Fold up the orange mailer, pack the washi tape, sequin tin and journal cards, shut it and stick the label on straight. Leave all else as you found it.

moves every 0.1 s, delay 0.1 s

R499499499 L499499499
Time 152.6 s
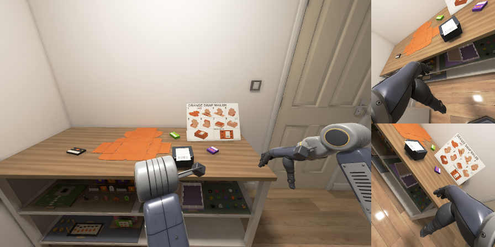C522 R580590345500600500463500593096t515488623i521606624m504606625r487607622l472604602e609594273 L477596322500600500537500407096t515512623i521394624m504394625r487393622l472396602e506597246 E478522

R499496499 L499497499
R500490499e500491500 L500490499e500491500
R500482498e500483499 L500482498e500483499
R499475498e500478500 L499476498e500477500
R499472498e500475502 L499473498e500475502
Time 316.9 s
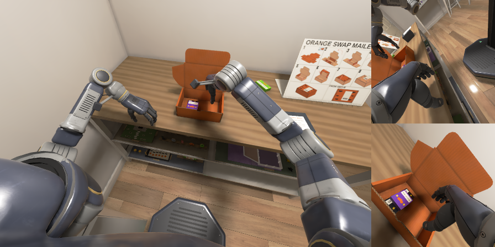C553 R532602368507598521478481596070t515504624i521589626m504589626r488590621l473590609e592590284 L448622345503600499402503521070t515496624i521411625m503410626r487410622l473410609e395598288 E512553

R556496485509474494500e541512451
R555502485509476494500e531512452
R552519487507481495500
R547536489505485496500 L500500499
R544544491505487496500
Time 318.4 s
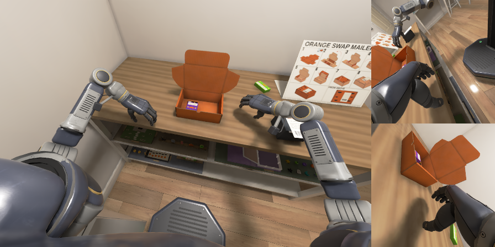C553 R575620360503589545429471564070t515504624i521589626m504589626r488590621l473590609e607606253 L448622346503600500402503521070t515496624i521411625m504410626r487410622l473410609e397598292 E512553

B548489502
B550488502
B547489502
B540491501
B529493501
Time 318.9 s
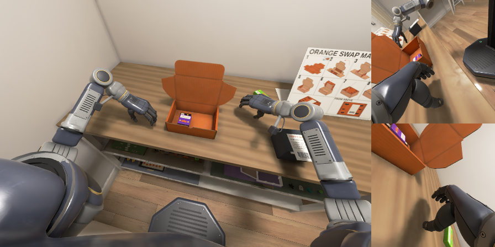C553 R575621359503590544429471564070t515504624i521589626m504589626r488590621l473590609e605605250 L447623345503600499402503521070t515496624i521411625m503410626r487410622l473410609e396598289 E512553

B517496501
hold
hold
hold
hold
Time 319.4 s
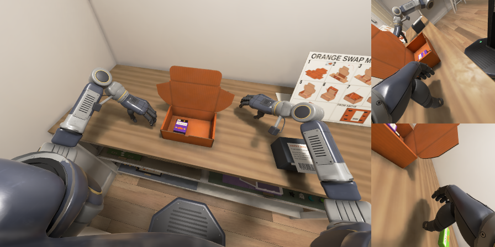C553 R575620359503590544429471564070t515504624i521589626m504589626r488590621l473590609e605606249 L447622345503600500402503521070t515496624i521411625m503410626r487410622l473410609e395598288 E512553

hold
hold
hold
hold
hold
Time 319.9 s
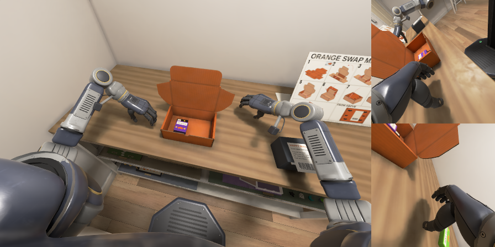C553 R575620359503590544429471564070t515504624i521589626m504589626r488590621l473590609e605606249 L448623345503600499402503521070t515496624i521411625m503410626r487410622l473410609e395598288 E512553

hold
R506495507494511496500t500493500i500508500m500508500r500508500l499507497
R513490515489521493500t500485499i500516499m500516500r500513500l500510495
R518488521490523492500t500478494i500522494m500522496r500522496l499520489
R524491526491520493500t500482493i500517493m500518494r500518495l499518489
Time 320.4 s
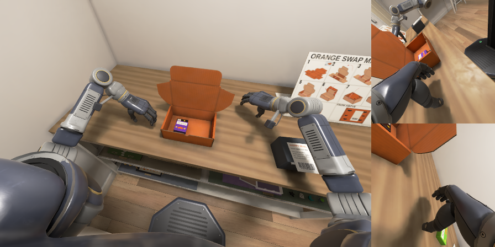C553 R579618363516593533441483579093t515493624i521602625m504601626r487600622l473596607e608598258 L448623345503600499402503521070t515496624i521411625m503410626r487410622l473410609e395598288 E512553

R533496534494515495500i500510494m500511495r500512495
R541500541496510497500i500508495l499506496
R545502543497507497500
R542502541498506497500e486472535
R526501525i500504497
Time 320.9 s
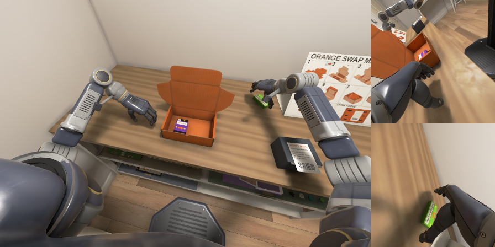C553 R600618383529594517460496592096t515479618i521613621m504615620r487616616l472611597e603583277 L448623345503600499402503521070t515496624i521411625m503410626r487410622l473410609e395598288 E512553

R510499508501501499500i500504497l500501499
Ri500504497
hold
R500502499
R502513500500500500500
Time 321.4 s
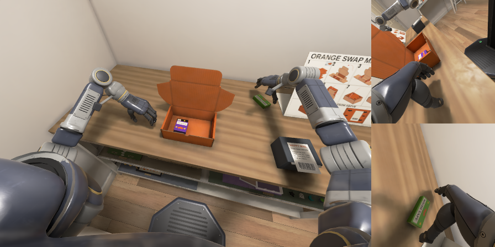C553 R604618387530594516462496592096t515479618i521613621m504615620r487616616l472611598e602582279 L447623345503600499402503521070t515496624i521411625m503410626r487410622l473410609e395598288 E512553

R504525501
R503528500
R500524499
R500514499
hold
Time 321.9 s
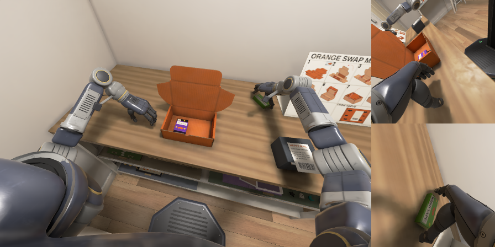C553 R605630387530594516462497592096t515479618i521613621m504615620r487616616l472611598e600587279 L447623345503600499402503521070t515496624i521411625m503410626r487410622l473410609e395598288 E512553

hold
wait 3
R499499499
hold
hold
hold
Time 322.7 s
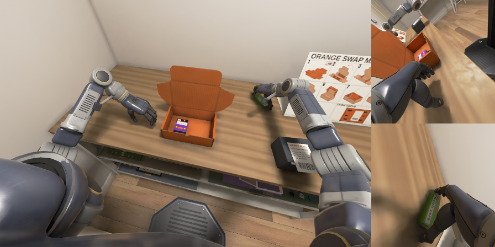C553 R605630388530594516462496592096t515479618i521614621m504615620r487616616l472611597e600587279 L448623345503600499402503521070t515496624i521411625m503410626r487410622l473410609e395598288 E512553

Rt500506504i500485504m500493504r500494504l500488507
Rt500511506i500481504m500488505r500489506l500485509
Rt500510505i500484503m500488504r500489505
Rt500511504i500492501m500489502r500489502l500495503
Rt500507502i500493501m500489501r500488500l500495502
Rt500497499i500498500m500487500r500488500
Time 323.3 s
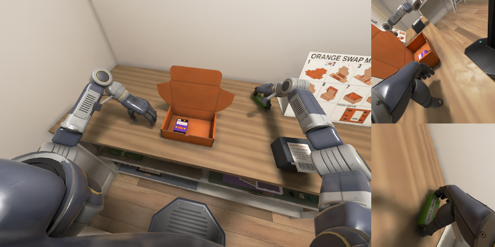C553 R605630388530594516462496592094t515490623i521596625m504600625r488601622l473594607e600587279 L448623345503600499402503521070t515496624i521411625m503410626r487410622l473410609e395598288 E512553

Rt500499500i500497501m500501500l500499500
Rt500508502i500495501m500503500r500497500
Rt500519504i500493501m500503500
Rt500519504i500490501m500497500r500497500
R500494499i500485500m500493500r500495501
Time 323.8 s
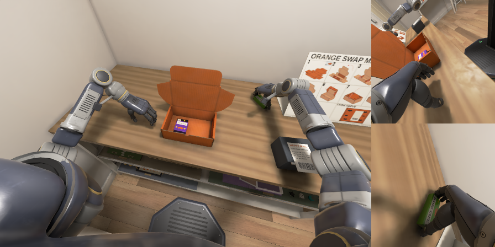C553 R605630388530594516462496592090t515491624i521595625m504598625r487595621l473592608e600587279 L448623345503600499402503521070t515496624i521411625m503410626r487410622l473410609e395598288 E512553

R500483499t500516503i500483500m500493500l500497501
R500473499
R500469499t499518504m500496500
R500475498
R500487498i499486501m500497500e502492502
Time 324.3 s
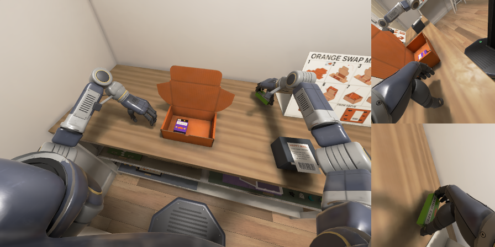C553 R605619388531594516462496592091t515488623i521593625m504595626r487592622l473590609e601582280 L448623345503600499402503521070t515496624i521411625m503410626r487410622l473410609e395598288 E512553

Re501495502
Rm500497500r501498500
hold
B497501500
R499499499 B487503499
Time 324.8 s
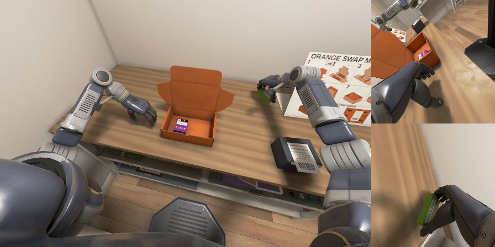C553 R605618387530594516462497593091t515489623i521594625m504595626r487593622l473590609e602581279 L447623345503600499402503521070t515496624i521411625m503410626r487410622l473410609e395598287 E512553

B472507499
B458511498
B450513498
B447514498
B449513498
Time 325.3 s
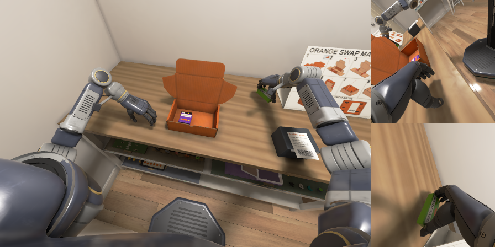C553 R605617387531594516462496592091t515489623i521594625m504596626r487593622l473590609e601582277 L447622344503600500402503521070t515496624i521411625m503410626r487410622l473410609e394598285 E512553

B457511498
B470508498
Rt500518504 B485504499
hold
hold
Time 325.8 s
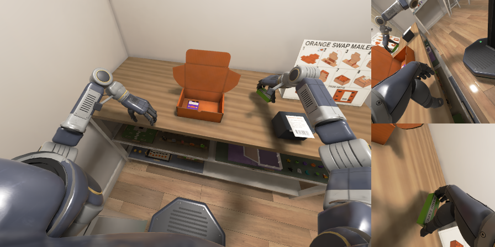C553 R606617389531594516462496592091t515489623i521594625m504596626r487593622l473590609e602581281 L448623346503600500402503521070t515496624i521411625m503410626r487410622l473410609e396598290 E512553

hold
hold
hold
hold
hold
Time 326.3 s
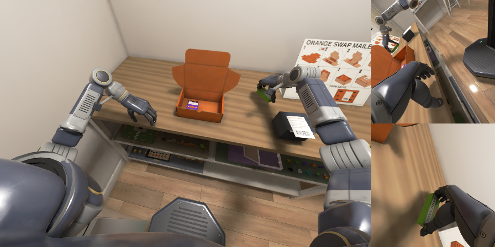C553 R605617388530594516462496592091t515489623i521594625m504596626r487593622l473590609e602581280 L448623345503600499402503521070t515496624i521411625m503410626r487410622l473410609e395598288 E512553

hold
hold
R480495485500504500500
R461491471500508500500
R454489465500509500500
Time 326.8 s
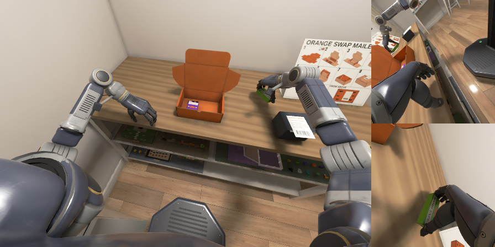C553 R599617384531594515466497594091t515489623i521594625m504595626r487593622l473590609e604584275 L447623345503600499402503521070t515496624i521411625m503410626r487410622l473410609e395598288 E512553

R454489465500509500500
R454490465500509500500
R454491466499509500500e497504501
R454490466499510500500e494500507
R453490466499510500500e491499512
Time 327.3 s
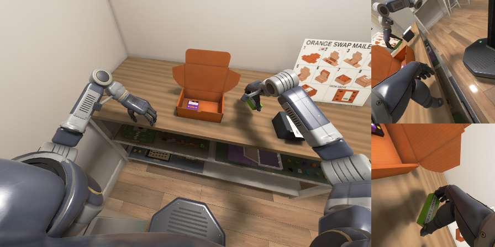C553 R575612366533594510482496598091t515489623i521594625m504595626r487593622l473590609e604588273 L448623345503600499402503521070t515496624i521411625m503410626r487410622l473410609e395598288 E512553

R453490466499509500500e487499516
R454490468499509500500e483498520
R456490479500510500500e476494527
R458492494500510500500e469491532
R461495517499510500500e461487535
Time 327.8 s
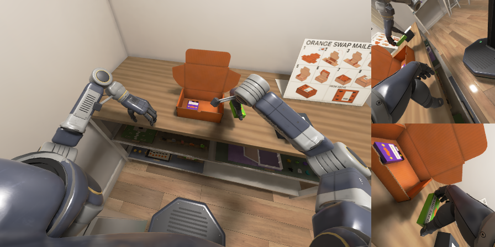C553 R550606352534594505499495600091t515489623i521594625m504595626r487593622l473590609e593586285 L448623345503600499402503521070t515496624i521411625m503410626r487410622l473410609e395598288 E512553

R465497536499511500500e455483535
R467498545500511500500e450479533
R469498543501510500500t500516504i499484501m500496500r501497500
R481498526501506500500
R494498508
